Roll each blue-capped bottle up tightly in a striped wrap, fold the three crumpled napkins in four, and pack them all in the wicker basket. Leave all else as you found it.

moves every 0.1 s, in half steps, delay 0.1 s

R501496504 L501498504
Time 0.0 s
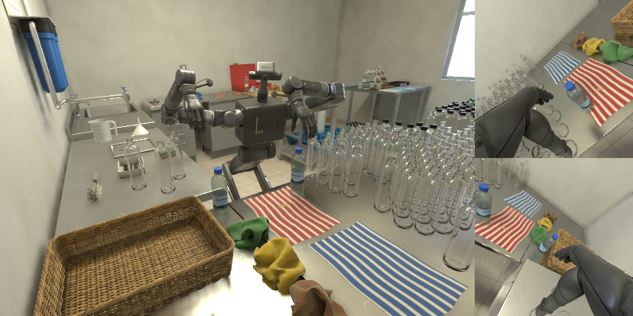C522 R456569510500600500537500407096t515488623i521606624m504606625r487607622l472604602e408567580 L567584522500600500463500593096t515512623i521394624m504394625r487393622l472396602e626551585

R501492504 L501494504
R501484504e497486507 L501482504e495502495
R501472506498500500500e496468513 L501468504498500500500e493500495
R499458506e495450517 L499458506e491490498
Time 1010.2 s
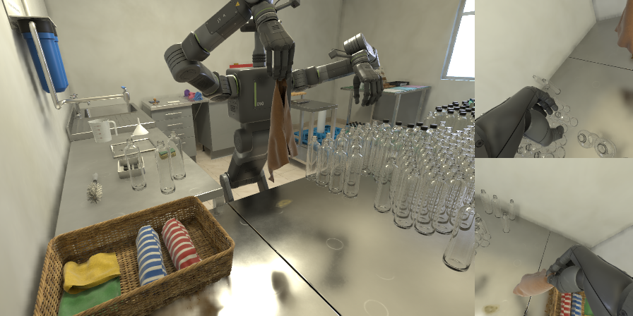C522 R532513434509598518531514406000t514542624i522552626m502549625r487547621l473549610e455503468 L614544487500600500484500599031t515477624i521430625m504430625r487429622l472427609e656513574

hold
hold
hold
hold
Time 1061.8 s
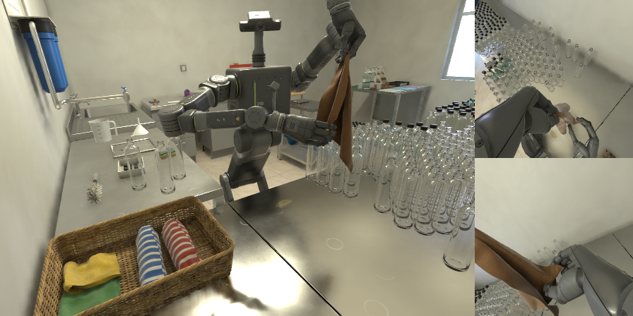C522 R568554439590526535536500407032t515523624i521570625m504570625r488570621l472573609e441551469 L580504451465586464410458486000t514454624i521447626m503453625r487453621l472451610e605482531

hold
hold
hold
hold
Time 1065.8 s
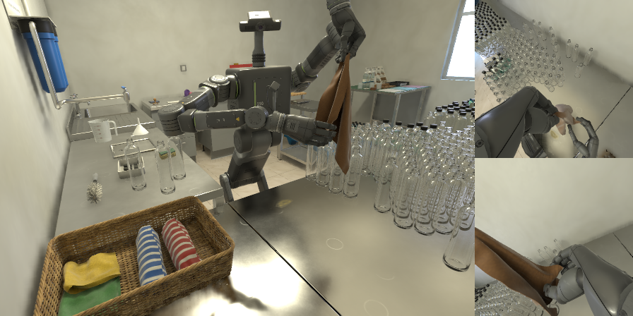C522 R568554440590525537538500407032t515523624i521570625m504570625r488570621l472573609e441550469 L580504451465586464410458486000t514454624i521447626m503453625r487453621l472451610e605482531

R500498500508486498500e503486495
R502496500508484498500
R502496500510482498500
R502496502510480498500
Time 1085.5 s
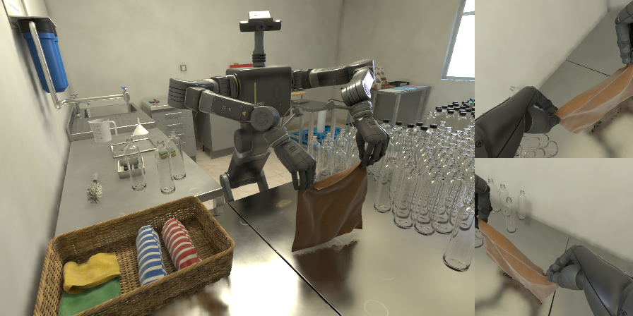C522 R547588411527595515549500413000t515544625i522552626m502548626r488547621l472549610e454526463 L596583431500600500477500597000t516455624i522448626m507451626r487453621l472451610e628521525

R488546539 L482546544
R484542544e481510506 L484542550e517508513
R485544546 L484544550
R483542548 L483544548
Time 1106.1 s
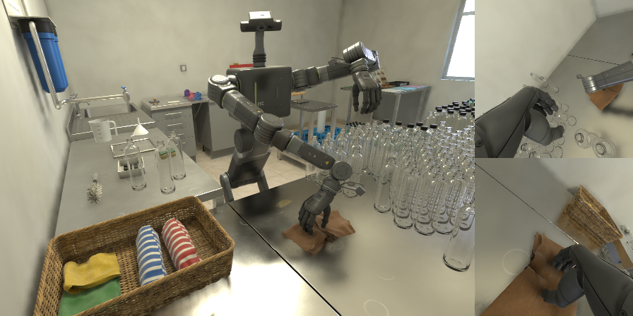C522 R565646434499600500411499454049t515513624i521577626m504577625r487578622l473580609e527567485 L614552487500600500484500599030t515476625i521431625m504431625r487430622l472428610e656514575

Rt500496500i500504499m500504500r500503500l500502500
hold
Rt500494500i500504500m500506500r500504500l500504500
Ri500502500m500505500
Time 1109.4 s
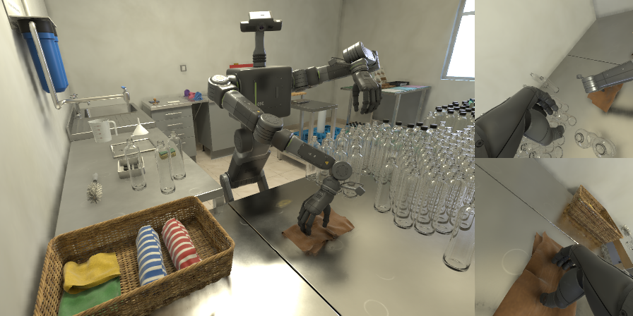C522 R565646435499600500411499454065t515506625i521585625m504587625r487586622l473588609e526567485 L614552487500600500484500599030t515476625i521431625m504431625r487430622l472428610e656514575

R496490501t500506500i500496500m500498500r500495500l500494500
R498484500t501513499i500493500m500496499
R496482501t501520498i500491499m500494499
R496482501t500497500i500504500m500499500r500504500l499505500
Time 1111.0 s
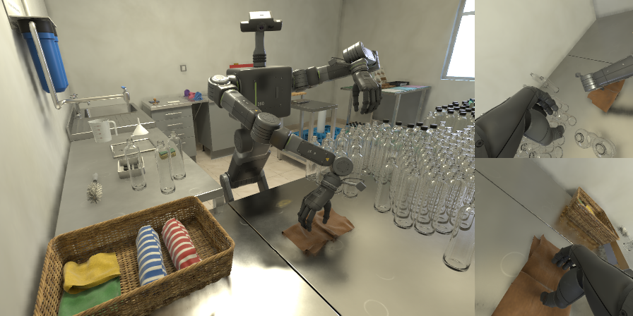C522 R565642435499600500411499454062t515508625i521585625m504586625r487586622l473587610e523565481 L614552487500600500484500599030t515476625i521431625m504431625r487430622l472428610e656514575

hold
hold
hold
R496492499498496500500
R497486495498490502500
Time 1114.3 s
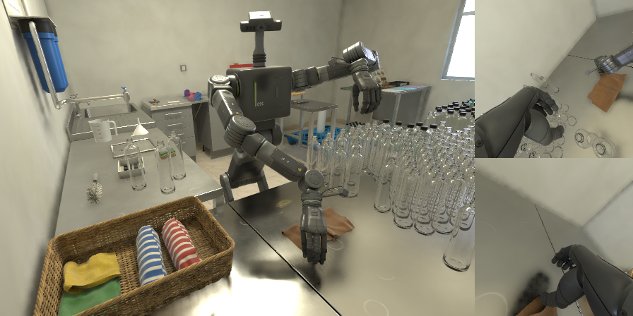C522 R555642399497597478485478404062t515508625i521585625m504586625r487586622l474586610e499563468 L614552487500600500484500599030t515476625i521431625m504431625r487430622l472428610e656514575

R498512500
R500508502
R498506502
R494506501
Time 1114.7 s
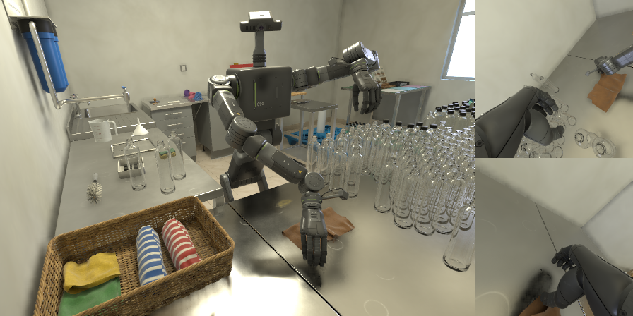C522 R556644399497597478485478404062t515509624i521585625m504586625r487586622l474586610e500565469 L614552487500600500484500599030t515476625i521431625m504431625r487430622l472428610e656514575

R492506500
R487506498
R483506497t500499500
R479506496
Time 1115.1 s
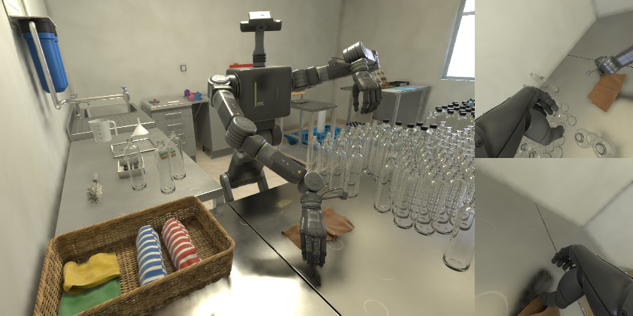C522 R555644399497598478485478404062t516509624i521585625m504586625r487586622l474586610e499565469 L614552487500600500484500599030t515476625i521431625m504431625r487430622l472428610e656514575

R477506497
R475506497t498499500
R477506497
R477506497
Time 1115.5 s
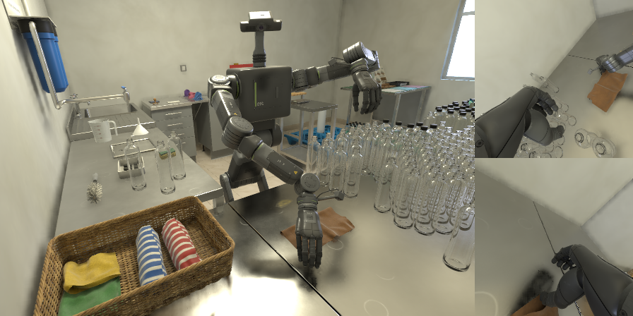C522 R551644398497598478485478404062t516509624i521585625m504586625r487586622l474586610e496565468 L614552487500600500484500599030t515476625i521431625m504431625r487430622l472428610e656514575

R475506497t497498500
R475506499
R477506498
R477506497
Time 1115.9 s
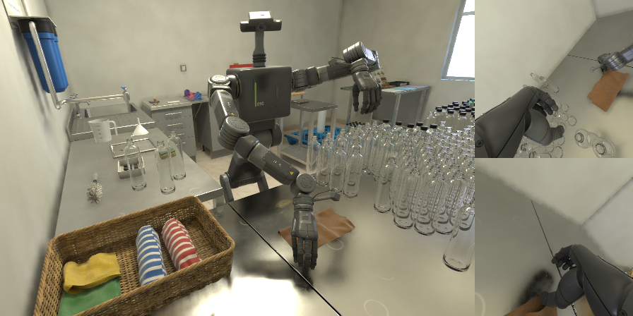C522 R548644397497598478485478404062t515509624i521585625m504586625r487586622l474586610e493564467 L614552487500600500484500599030t515476625i521431625m504431625r487430622l472428610e656514575

R477506497
R477506498t498498500e489496496
R479506498
R482506500
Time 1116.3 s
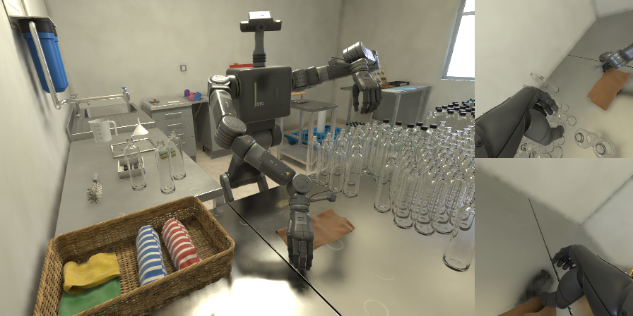C522 R544644396497598478485478404062t515508624i521585625m504586625r487586622l474586610e490564466 L614552487500600500484500599030t515476625i521431625m504431625r487430622l472428610e656514575

R486506501
R490504502
R494500501
R494496499
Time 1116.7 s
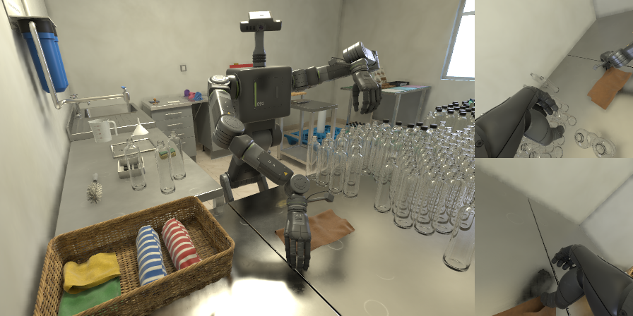C522 R543644396497598478485478404063t514508624i521585625m504586625r487586622l474586610e489563466 L614552487500600500484500599030t515476625i521431625m504431625r487430622l472428610e656514575

R496490499
R496484499t500499500
R500480500t501501500
R498480500
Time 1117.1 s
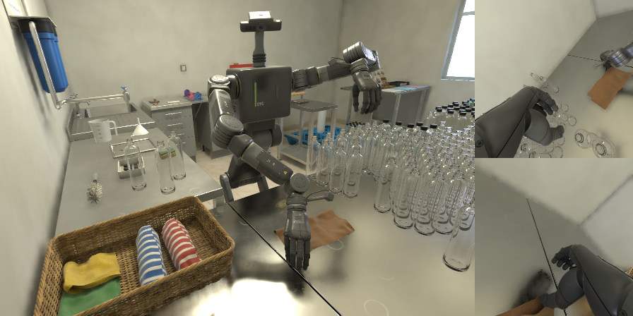C522 R542642396497597478485478404064t513507624i521585625m504586625r487586622l474586610e488562465 L614552487500600500484500599030t515476625i521431625m504431625r487430622l472428610e656514575

R500482500t501501500
R498484498t501501500
R500484498
R498486498
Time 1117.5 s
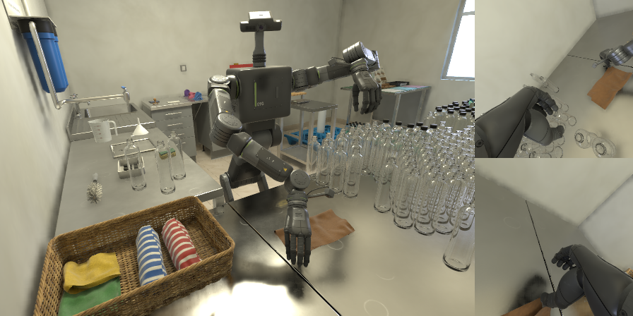C522 R543639395497597478485478404063t515508624i521585625m504586625r487586622l474586610e487560464 L614552487500600500484500599030t515476625i521431625m504431625r487430622l472428610e656514575

R498488500
hold
hold
hold
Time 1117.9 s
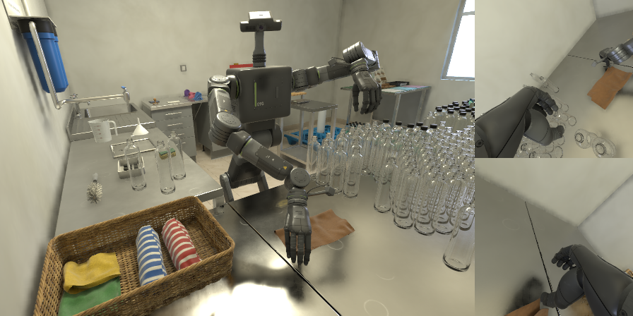C522 R543638395497597478485478404063t515508624i521585625m504586625r487586622l474586610e486559464 L614552487500600500484500599030t515476625i521431625m504431625r487430622l472428610e656514575

R502496508500504500500l500499500
R506490517502508500500i500499500r500499500l499502499
R512484528504514499500t500505500i500497500m500499500l499502499
R515480536506520499500t500502500m500498500r500498500l498506498
R519480543508524498500t500504500l499502498
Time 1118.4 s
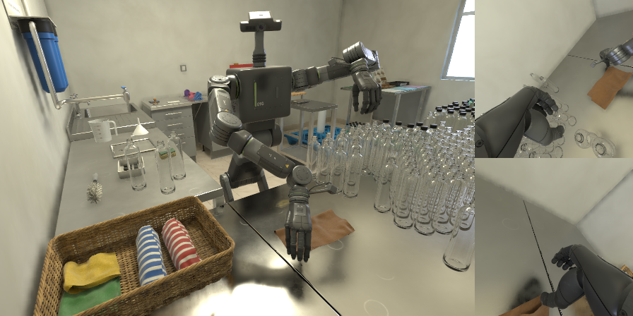C522 R544636398496598479480479404061t515509624i521584625m504585625r487585622l474583611e487559464 L614552487500600500484500599030t515476625i521431625m504431625r487430622l472428610e656514575

R522482547508528498500t501509500i500495500m500497500r500498500l499501499e535492503
R524488546508530498500t500501500i500499500m500500501l499500499
R525492544505530497500t500504500i500496500m500498500r500498500l499499499
R523498542505528497500t500497500i500501500m500498500
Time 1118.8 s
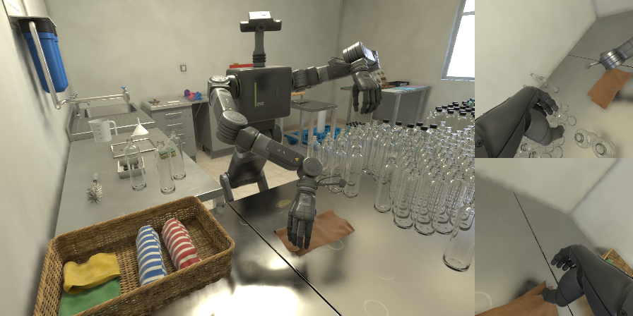C522 R548633407494599485462484409051t515516624i521580625m504583625r487583622l473585610e493558465 L614552487500600500484500599030t515476625i521431625m504431625r487430622l472428610e656515575

R525500542505528497500t500499500i500500501m500497500r500498500l500498500
R525502542507530496500i500501500
R524502540507530496500i500499500m500498500r500498500l500498500
R524504538505530497500l500499500
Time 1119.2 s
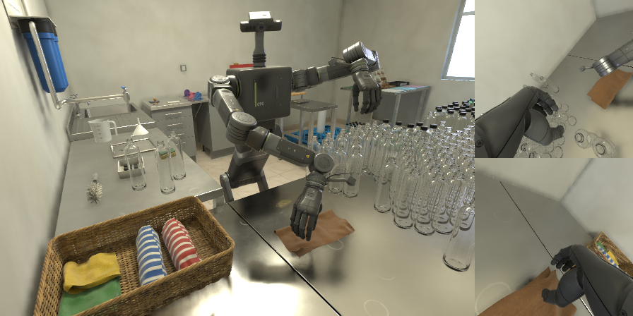C522 R553634415494599490444488418052t515514624i521580626m504580625r487581622l472583609e501560468 L614552487500600500484500599030t515476625i521431625m504431625r487430622l472428610e656514575

R524504538505530497500r500498500l500499500
R522506536503530495500t500505500i500497500m500499500
R520508537503530495500t500502500i500498500m500498500l500498500
R517514535503528495500t500503500i500498500r500499500
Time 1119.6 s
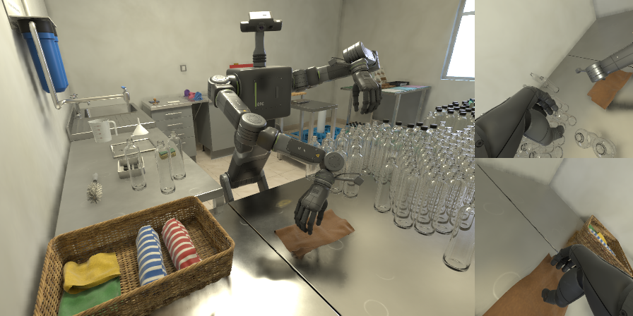C522 R559635423495600495428493431049t515515624i521579626m504579625r487579622l472581609e510563472 L614552487500600500484500599030t515476625i521431625m504431625r487430622l472428610e656514575

R517520535505528495500t499500500r500499500
R513528532503526495500
R512530528503524495500t500501500i500499500r500499500
R508526521501520496500t501500500m500499500
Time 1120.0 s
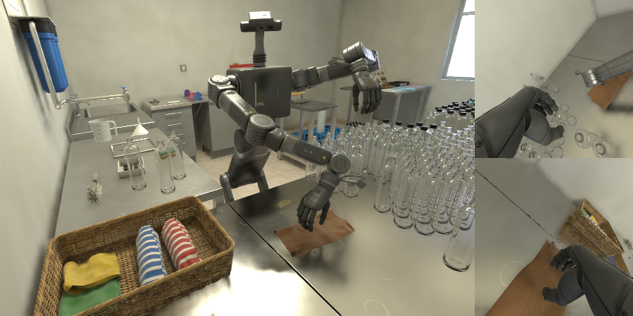C522 R563639430498600499416497446045t515517624i521577626m504577625r487578622l473580609e519566478 L614552487500600500484500599030t515476625i521431625m504431625r487430622l472428610e656514575

R505520515502514498500
R500514508500508498500
R497512505
R496512501
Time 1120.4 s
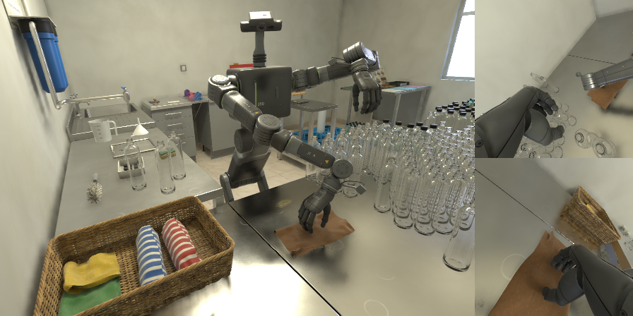C522 R564644433499600500410499456045t515517624i521576626m504576625r487578622l473580609e525567484 L614552487500600500484500599030t515476625i521431625m504431625r487430622l472428610e656514575

R496512501t499500500
hold
hold
hold
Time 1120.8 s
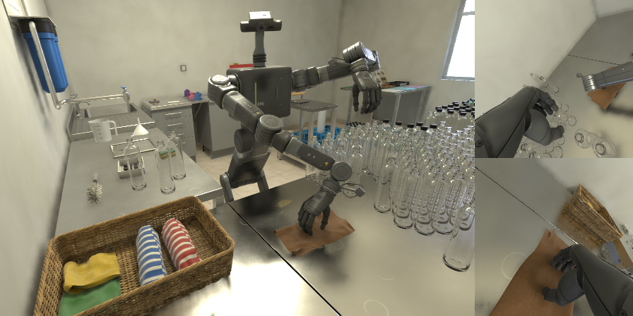C522 R564646433500600499410500456044t515517624i521576626m504576625r487578622l473580609e527568486 L614552487500600500484500599030t515476625i521431625m504431625r487430622l472428610e656514575

hold
Rt500502500i500498500r500495500l500495500
Rt501509499i500495499m500498500r500493500l500493500
Rt501519496i500490498m500495499
Rt502528492i500485497m500491498r500496500l500496500
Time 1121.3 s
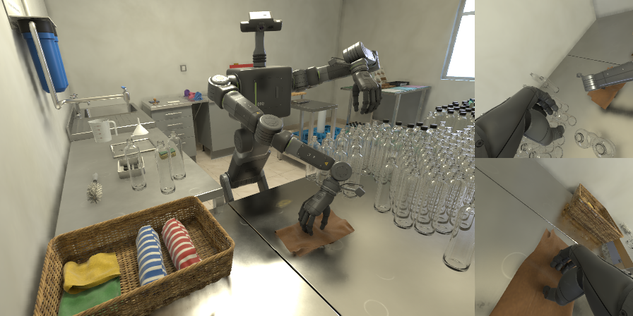C522 R564646433500600499410500456037t515522624i521573625m504575625r487572622l473574609e527568486 L614552487500600500484500599030t515476625i521431625m504431625r487430622l472428610e656514575

Rt502525492i500486497m500491498r500496500l500496500
R498498500t501515495i500490498m500492499r500495500l500495500
Rt500503500m500495500r500494500l500494500
Rt499498502i499496500r500494500l500494500
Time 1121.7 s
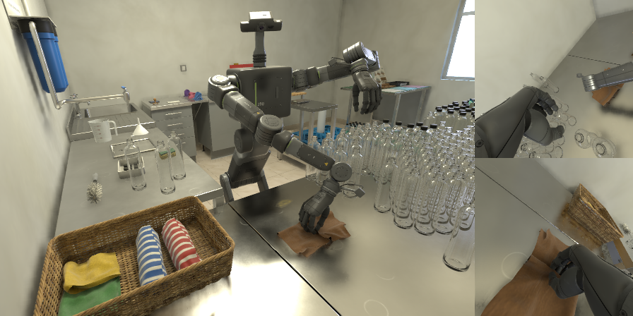C522 R564647433500600499410499456001t517547617i521560623m504565623r487567622l473569609e527568486 L614552487500600500484500599030t515476625i521431625m504431625r487430622l472428610e656514575

R498498502t499496503i499497500m500498501r500495500l500495500
Rt500495503i500499501r500496500l500496500
R496498503500500502500t500496502r500497500l500497500
Rt500496502r500497500l500497500
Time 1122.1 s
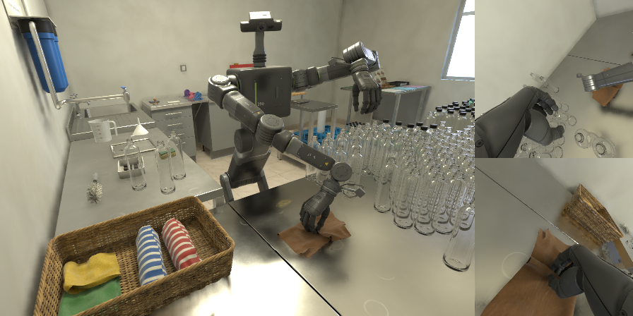C522 R564647433499600499410499456004t516542621i521559624m504562624r487560622l473562609e528568487 L614552487500600500484500599030t515476625i521431625m504431625r487430622l472428610e656514575

Rt499495502i500501501l500497500
Rt499495502m500500501r500498500
R496494501t499495502
R496488501t500496501i500501500
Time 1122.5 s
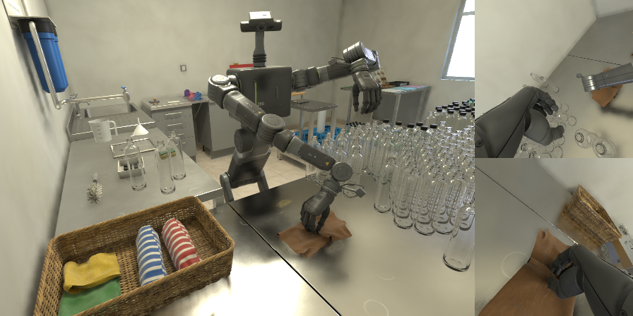C522 R564646433499600500410498456008t515537623i521559625m504562625r487557622l473559609e529568488 L614552487500600500484500599030t515476625i521431625m504431625r487430622l472428610e656514575

R496484501t500496501i500503500m500501500r500502500l500502500
R498484500t500496501r500505500l500505500
R496486501t500490501i500509501m500507500r500511500l500508500
R496488503t500496500i500504500m500502500r500506500
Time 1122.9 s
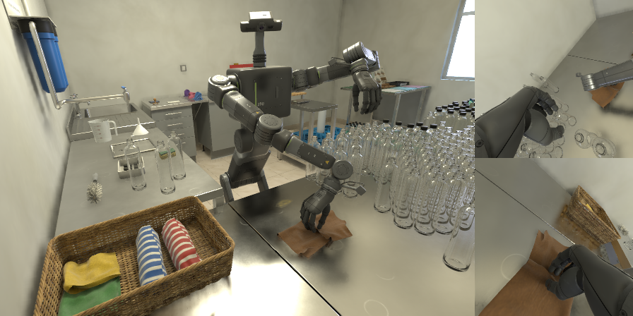C522 R564644433499600500410499456016t515532624i521562625m504563625r487561622l473563609e526568485 L614552487500600500484500599030t515476625i521431625m504431625r487430622l472428610e656514575

R496490503t500493500i500507500m500506500r500508500l500509500
Rt500490500i500510500m500510500r500510500l500512500
Rt500486500i500513500m500514500r500514500l500514500
hold
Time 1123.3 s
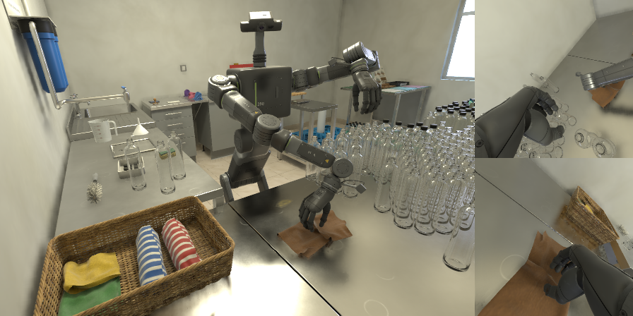C522 R564643433499600500410499456037t515521625i521573625m504573625r487573622l473576609e525567484 L614552487500600500484500599030t515476625i521431625m504431625r487430622l472428610e656514575

hold
Rm500501500
hold
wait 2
R498500500i500501500r500501500l500501500
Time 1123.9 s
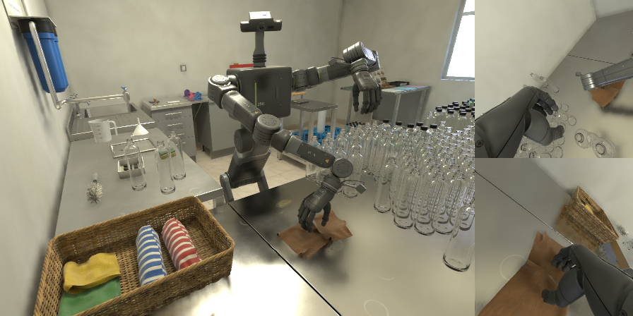C522 R564643433499600500410499456052t515513624i521580625m504581625r487581622l473582609e525567484 L614552487500600500484500599030t515476625i521431625m504431625r487430622l472428610e656514575

R496502501t500498500i500502500m500502500r500502500l500502500
R494506501
R494506501t500498500i500502500m500502500r500502500l500502500
R494506501
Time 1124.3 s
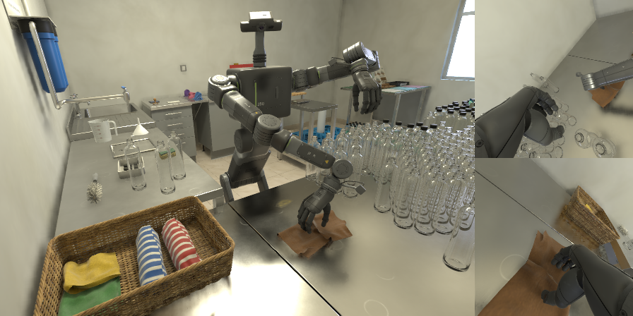C522 R564644433498600500410498456055t515512624i521582625m504582625r487582622l473585609e525567484 L614552487500600500484500599030t515476625i521431625m504431625r487430622l472428610e656514575

R496504503
R496504503
R498502502
R498504500
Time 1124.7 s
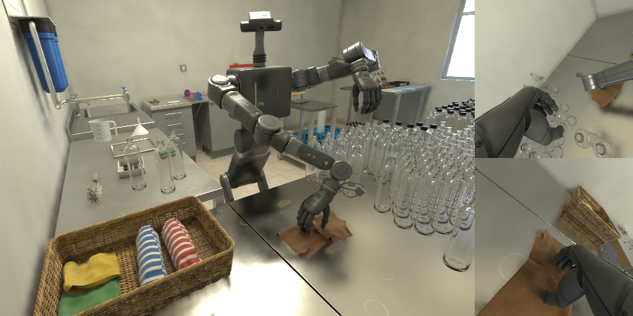C522 R564645433499600500410499456057t515511624i521582625m504583625r487583622l473586609e525568485 L614552487500600500484500599030t515476625i521431625m504431625r487430622l472428610e656514575

R498504500
R496504501
R496502501
hold
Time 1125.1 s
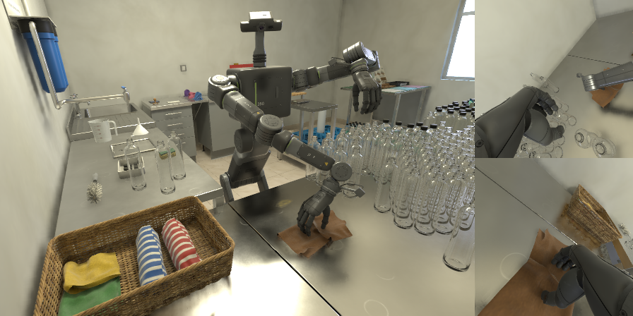C522 R564646433499600500410499456057t515511624i521582625m504583625r487583622l473586609e527568486 L614552487500600500484500599030t515476625i521431625m504431625r487430622l472428610e656514575

R496502503t501503500i500498500m500498500r500498500l500497500
Rt501507500i500497500r500494500l500493500
R496502503500500498500t501514499i500493500m500497500
Rt502525496i500488499m500494499r500495500
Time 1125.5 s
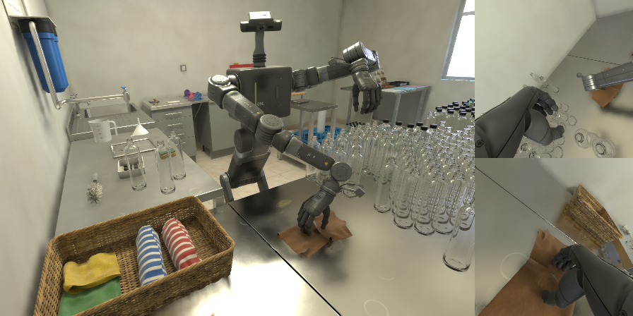C522 R564646433499600500410499456052t515513624i521580625m504581625r487580622l473580609e527568487 L614552487500600500484500599030t515476625i521431625m504431625r487430622l472428610e656514575

Rt502528494i500485498m500491499r500496500l500497500
Rt501516496m500492499r500494500l500494500
Rt500502500i500495500m500494500r500492500l500492500
Rt499494503m500496501r500492500l500492500
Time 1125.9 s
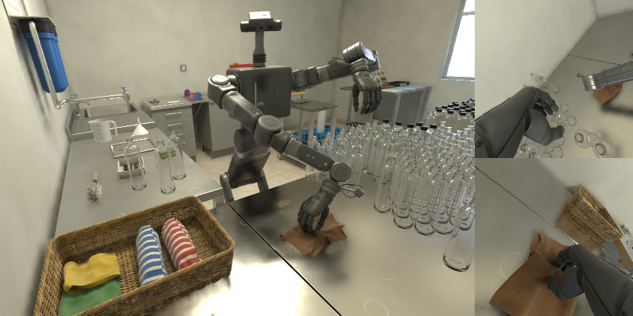C522 R564647433500600500410499456014t516540619i521565623m504572624r487573622l473575609e526569486 L614552487500600500484500599030t515476625i521431625m504431625r487430622l472428610e656514575

Rt499493503i500501501m500498501r500495500l500496500
Rt499490503i500505501m500502501r500502500l500502500
Rt500486502i500509501m500505501r500507500l500507500
Rt500486502i500509501m500506501r500508500l500508500
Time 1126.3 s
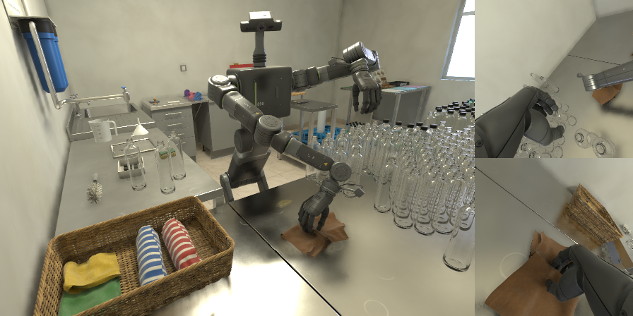C522 R564647433499600499410499456023t515531623i521567625m504570624r487569622l473571609e526569486 L614552487500600500484500599030t515476625i521431625m504431625r487430622l472428610e656514575

Rt500487501i500507501m500505501
Rt500490501i500505501m500504501
Rt500492500i500504500
Rt500494500
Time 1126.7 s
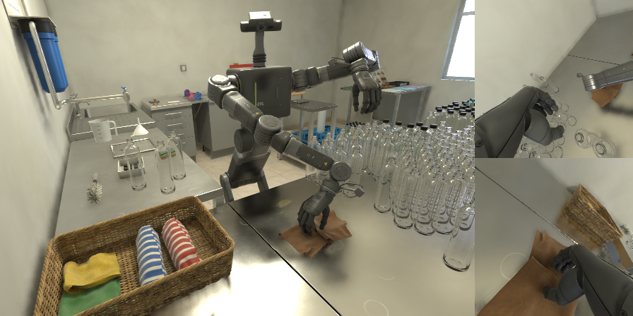C522 R564646433500600499410499456042t515518624i521575626m504575625r487576622l473578609e526569486 L614552487500600500484500599030t515476625i521431625m504431625r487430622l472428610e656514575

Rt500503500i500498500m500499500r500495500l500495500
Rt501514498i500492499m500497499r500494500l500494500
Rt501525496i500487498m500494499
Rt502529492i500485497m500493498
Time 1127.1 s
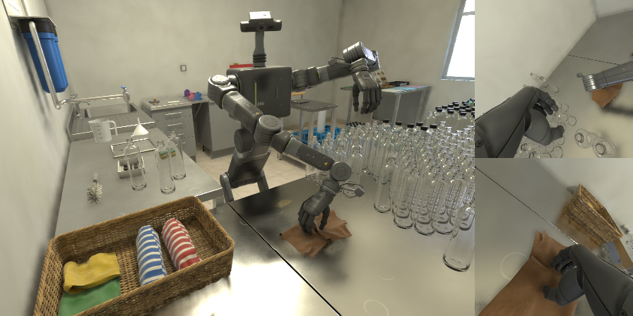C522 R564646433500600499410499456034t516524623i521572625m504573625r487571622l473573609e526569486 L614552487500600500484500599030t515476625i521431625m504431625r487430622l472428610e656514575

Rt502523493i500487497m500493499r500497500l500497500
Rt501509497m500494499r500495500l500494500
Rt500500501i500496500r500494500l500493500
Rt499496503i500498501m500498501r500495500
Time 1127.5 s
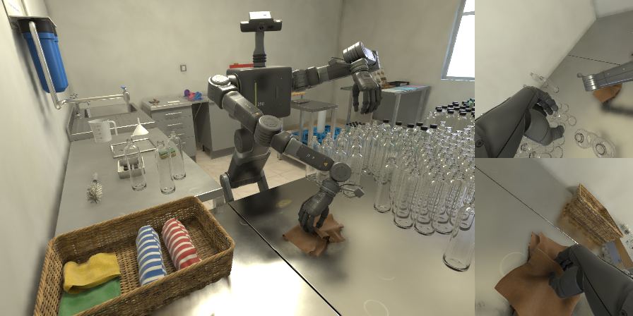C522 R564647433500600500410499456001t517546618i521560623m504565623r487566622l473568609e526569486 L614552487500600500484500599030t515476625i521431625m504431625r487430622l472428610e656514575

Rt499498502i500497500m500498501r500496500l500496500
R496500503500500502500t500498502r500496500l500497500
Rt500504499i499496499m500496500r500496500l500496500
R498500502498500502500t500503499
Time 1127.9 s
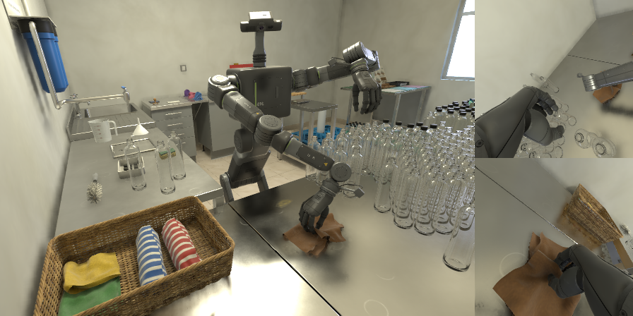C522 R564647433499600500410499456002t516543620i521558623m504562624r487561622l473563609e526569486 L614552487500600500484500599030t515476625i521431625m504431625r487430622l472428610e656514575

Rt501511496i499492498m500495499r500498500
Rt502514494i500490497m500495498r500498500l500498500
Rt502517492i500488496m500494498
R496500501498500502500t503517492m500494498r500498500l499498500
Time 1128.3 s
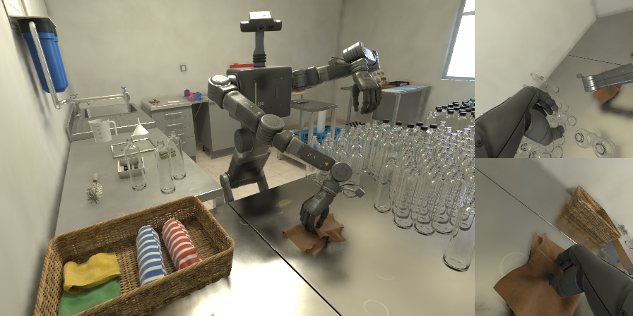C522 R564647433498600499410498456000t516545620i521558624m504560624r487558622l473559609e528568488 L614552487500600500484500599030t515476625i521431625m504431625r487430622l472428610e656514575

Rt502518491i499487495m501494498
R496500503i499486495m501493498r500498500l500498500
Re512498510
Rt503518491r500498500
